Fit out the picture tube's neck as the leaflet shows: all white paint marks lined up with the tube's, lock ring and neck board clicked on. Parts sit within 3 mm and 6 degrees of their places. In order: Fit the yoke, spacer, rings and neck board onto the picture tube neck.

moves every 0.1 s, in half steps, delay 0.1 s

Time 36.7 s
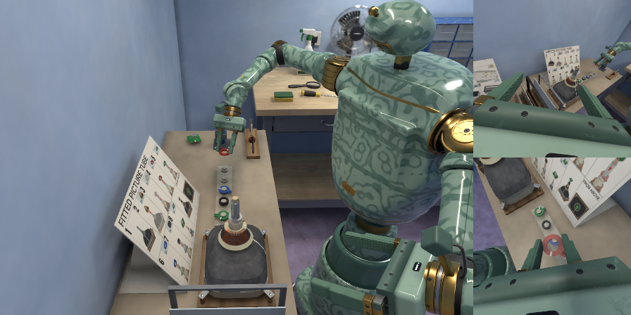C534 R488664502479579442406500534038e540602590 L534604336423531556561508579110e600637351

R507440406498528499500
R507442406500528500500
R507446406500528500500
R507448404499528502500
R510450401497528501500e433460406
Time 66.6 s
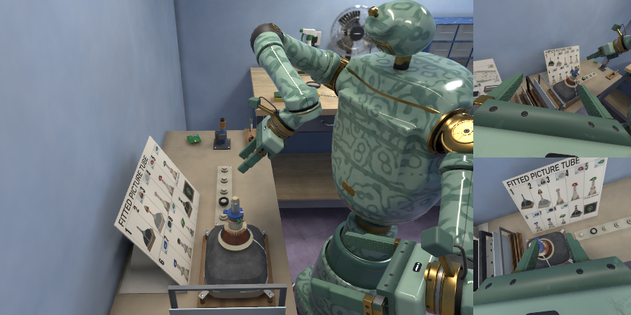C534 R501626435436577499499500600053e518565503 L534604335423531557561508579110e600637351

R470518592501462503500
R471532587501464503500
R474542582501464503500
R475554576501464503500
R477562573501464503500
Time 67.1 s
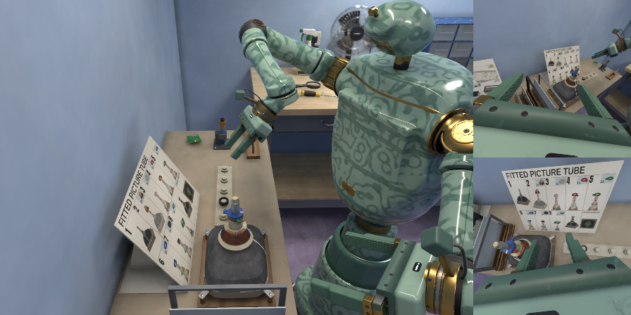C534 R494635457438575477465500594053e512574537 L534604336423531557561508579110e600637351

R478568568499464502500
R481572563499464502500
R485580556499464502500
R486584550499464502500
R489588542499462502500
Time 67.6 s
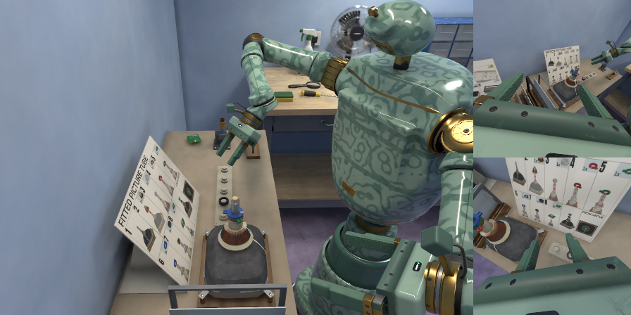C534 R489655472447573457436500577053e517592565 L534604336423531556561508579110e600637351

R492590537498462503500e535566558
R495594532496464502500e531566545
R495596527497464501500e525562529
R498598520497464501500e513552513
R501596514496464502500e504546498
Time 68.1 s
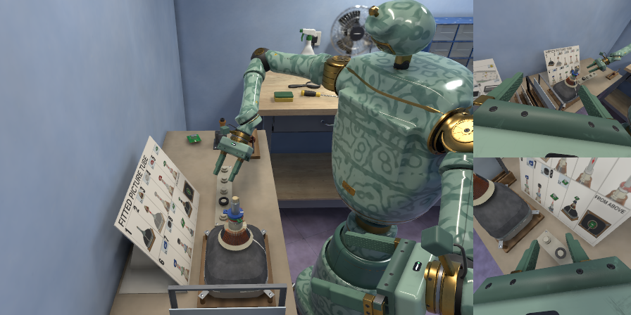C534 R487680480464571440414500552053e524608575 L534604336423531556561508579110e600637351

R502586508497472501500e497538489
R502572504497480501500e493534484
R500550500e496528488
R500530500500496500500e500522493
R500512500e501510498
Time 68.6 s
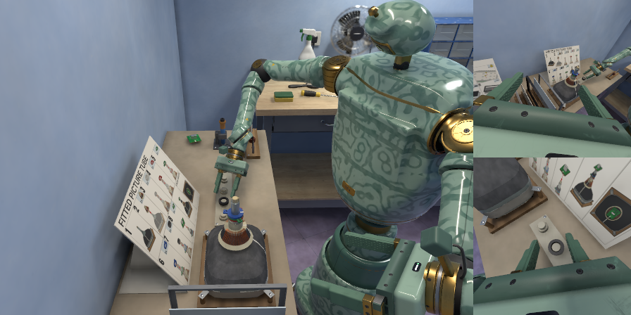C534 R487696481473570434407500537053e524616572 L534604336423531556561508579110e600637351

Re500504500
hold
hold
hold
hold
R497512501
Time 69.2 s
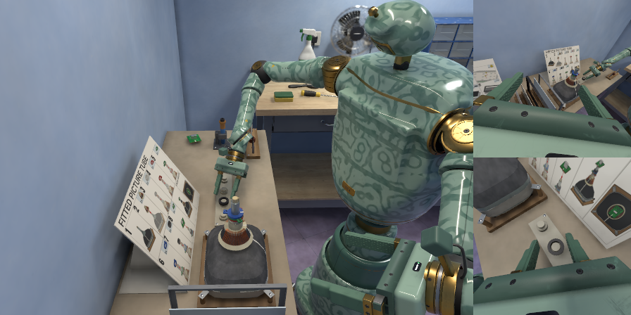C534 R487697481473570434407500537053e524616572 L534604336423531556561508579110e600637351

R497524501
R497528501
R499524502
R502514501
hold
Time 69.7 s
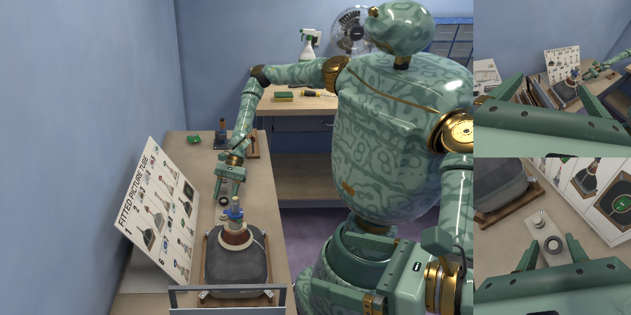C534 R487703481473570434407500537053e523620571 L534604336423531556561508579110e600637351

R500500500
hold
R500500500502500501460
R502498501502500501460
R503498499500500500460
R502500501500500500490
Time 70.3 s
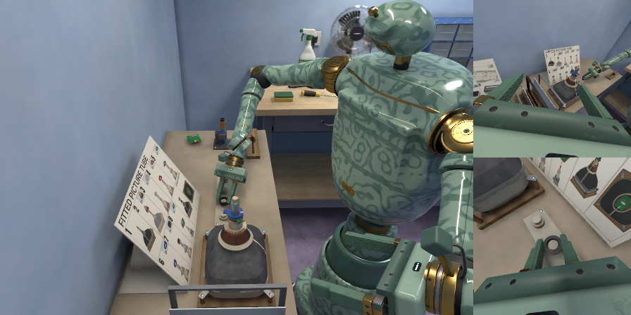C534 R487703481473570434407500538032e523620571 L534604336423531556561508579110e600637351

R500498500500500500490
R500484500500500500490
R499464497
R502436489e496460507
R503412479e494448506
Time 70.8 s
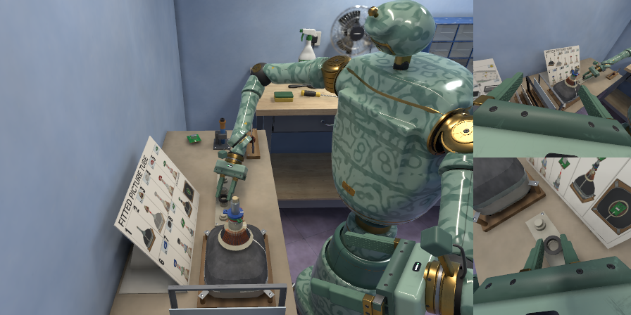C534 R487696480473570434407500538032e523616572 L534604336423531556561508579110e600637351

R506400466500500500500e492448502
R508398456e488454493
R510400445e485460486
R509402438e479462476
R510406433e476466467
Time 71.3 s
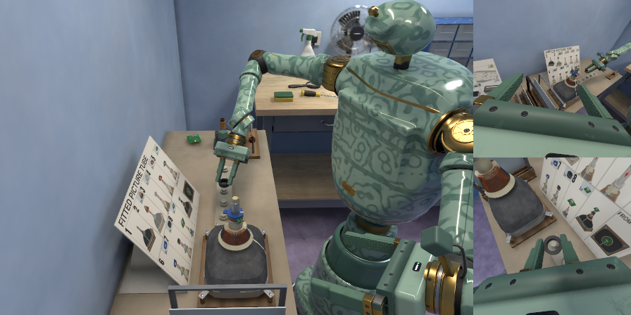C534 R489670468473570434407500538032e520604570 L534604336423531556561508579110e600637351

R510410429e472462457
R513414424e469460446
R515418420e470460442
R516420416e471460429
R515426413497500501500e474460426
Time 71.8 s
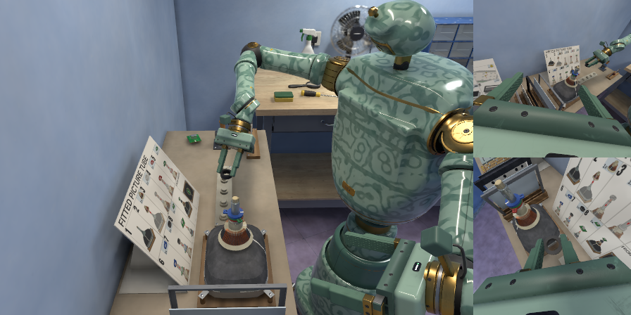C534 R492648448473571434407500537032e512594555 L534604336423531556561508579110e600637351

R515432409
R516438404
R516448400
R519462399
R517486410e496484409
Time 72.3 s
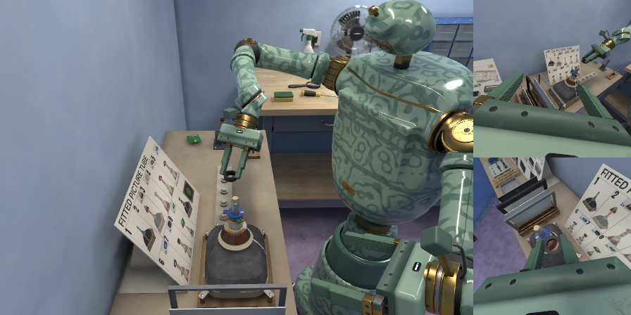C534 R496633423474570434407500537032e507586531 L534604336423531556561508579110e600637351

R513510428e499500425
R507524457
R503526483
R500516500
hold
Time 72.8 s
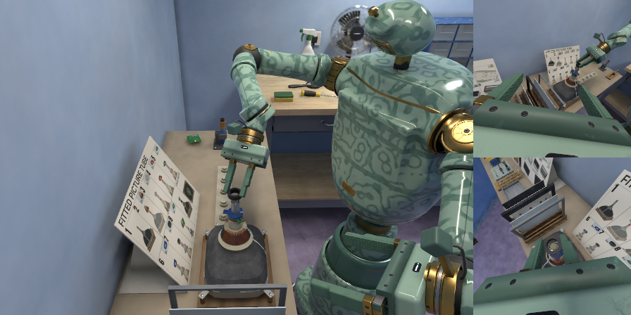C534 R498637412473570434407500537032e507587520 L534604336423531556561508579110e600637351

hold
R500500500
hold
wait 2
R503506499
R501512498
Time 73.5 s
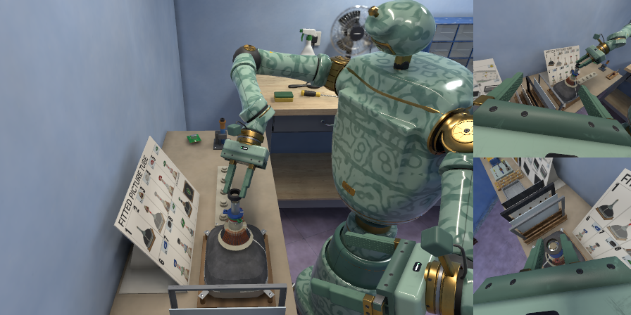C534 R498638412473570434407500537032e507588520 L534604336423531556561508579110e600637351

R501516498
R500516500
R502514501
R502512501
hold
